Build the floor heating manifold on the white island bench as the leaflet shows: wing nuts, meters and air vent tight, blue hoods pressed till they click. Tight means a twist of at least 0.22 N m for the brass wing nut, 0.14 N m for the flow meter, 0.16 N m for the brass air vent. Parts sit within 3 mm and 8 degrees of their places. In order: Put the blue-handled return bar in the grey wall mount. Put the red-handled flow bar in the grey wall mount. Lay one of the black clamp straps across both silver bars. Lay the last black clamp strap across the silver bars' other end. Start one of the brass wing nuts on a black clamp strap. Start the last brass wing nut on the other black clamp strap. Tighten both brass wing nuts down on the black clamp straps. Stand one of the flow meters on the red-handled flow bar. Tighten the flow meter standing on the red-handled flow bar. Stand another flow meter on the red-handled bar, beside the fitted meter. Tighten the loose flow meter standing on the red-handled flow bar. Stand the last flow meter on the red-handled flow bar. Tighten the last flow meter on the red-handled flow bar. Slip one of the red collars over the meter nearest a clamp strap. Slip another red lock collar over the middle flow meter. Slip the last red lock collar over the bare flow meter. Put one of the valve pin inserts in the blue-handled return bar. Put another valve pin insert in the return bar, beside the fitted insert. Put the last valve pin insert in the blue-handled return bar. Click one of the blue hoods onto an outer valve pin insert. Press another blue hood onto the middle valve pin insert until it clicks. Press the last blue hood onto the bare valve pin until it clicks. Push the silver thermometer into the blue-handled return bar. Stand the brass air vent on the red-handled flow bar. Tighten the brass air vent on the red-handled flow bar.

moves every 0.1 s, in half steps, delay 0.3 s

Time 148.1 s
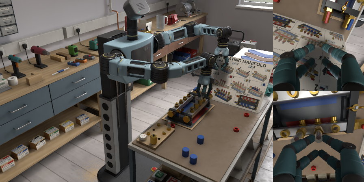C527 R592682597500600500569500572011t519487631i519514631m481506628r481493628e523629563 L626659646500600499407501537015t519515631i519484631m481485631r481516631e588615712

Rt500507497i499487495
Ri499487495
R498498500500498498500t500504499i499494498m500498499r500502499
R498498500500496498500t500501500i500501500m500501500r500501500
R498496500500492500500t500498500i500502500m500502500r500498500
R498498500500490500500t500496500i500504500m500504500r500496500
R500498504500466500500i500504500m500504500r500495500
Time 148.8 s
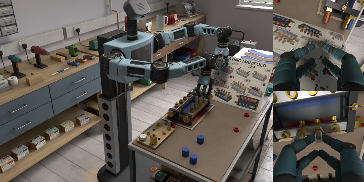C527 R592682597500600500569500572012t519486631i519514631m481506628r481493628e523629563 L626659646500600499407501537015t519515631i519484631m481485631r481516631e588615712

R502498510500424500500t500497500i500503500
R505498518500384500500m500506502r500494502
R503498522500358500500m500507502r500494502
R499498524500350500500r500494502
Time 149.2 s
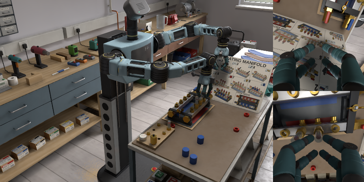C527 R592682597500600500561500579019t519483631i519518631m481510628r481490628e523629563 L626659646500600499407501537015t519515631i519484631m481485631r481516631e588615712

R493498524500346500500m500505501
R489500522500346500500m500503501r500497501
R485500520500346500500
R481500517500346500500
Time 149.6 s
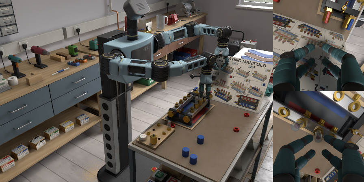C527 R593682601500600500492500600021t519482631i519519631m481516630r481484630e524628567 L626659646500600499407501537015t519515631i519484631m481485631r481516631e588615712

R476498513500344500500
R474498509500344500500
R472498503500344500500
R472498499500346500500
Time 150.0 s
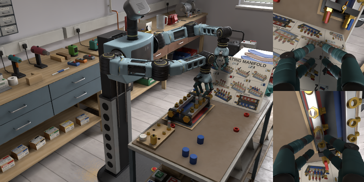C527 R591682604500600500420500560021t519482631i519519631m481519631r481482631e524628566 L626659646500600499407501537015t519515631i519484631m481485631r481516631e588615712

R472498495500346500500
R474498491500346500500
R478500485500346500500
R481500481500346500500
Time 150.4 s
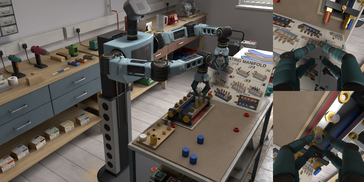C527 R588682605500600500402500479021t519482631i519519631m481519631r481482631e523627562 L626659646500600499407501537015t519515631i519484631m481485631r481516631e588615712

R485500476500346500500
R489498480500370500500t500505500i500495500m500495500r500504500
R494498486500412500500
R494498494500454500500t500505500i500495500r500504500
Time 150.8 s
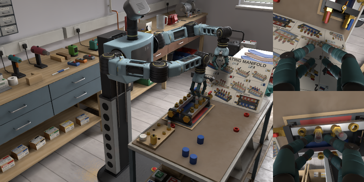C527 R585682603500600500451500413021t519481631i519519631m481519631r481482631e521627558 L626659646500600499407501537015t519515631i519484631m481485631r481516631e588615712

R496498496500480500500t500502499i500496499m500497499r500503499
R496500502500518500500t500509496i500487494m500488495r500513495
R498500510500570500500t500515492i500477488m500479489r500521489
R503500518500616500500t500516492i500476487m500478488r500522488e507508520
